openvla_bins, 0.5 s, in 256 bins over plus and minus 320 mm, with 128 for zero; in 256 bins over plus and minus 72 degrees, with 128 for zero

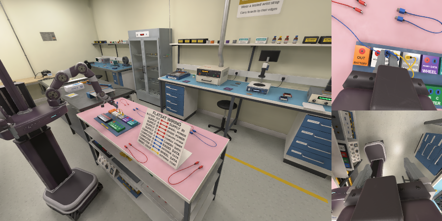R -873 172 746, 3 88 47, -36 45 -82, 94. L -547 -50 1519, 41 51 76, 72 33 -61, 14. Base. Camera 773, -3 -88 -47

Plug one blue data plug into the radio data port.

128 128 128 128 128 128 255 129 137 132 127 126 127 1 128 128 128
